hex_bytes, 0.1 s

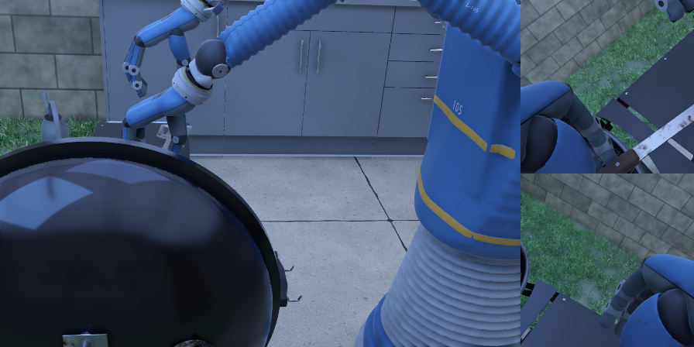R -244 540 1585, -3 100 -8, -99 -4 -10, 60, tips 26 32 198, 38 118 200, 7 118 200, -22 119 194. L -212 645 1335, 1 100 1, 99 0 -16, 17, tips 27 -51 198, 36 -96 199, 8 -93 199, -22 -89 193. Camera 1469, 2 44 90, 100 -5 0

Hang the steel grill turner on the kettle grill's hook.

7FF8028058008008009C08008008008008008008008008008008008008238887E17ED809855FB5800800800800800800800800800800800800
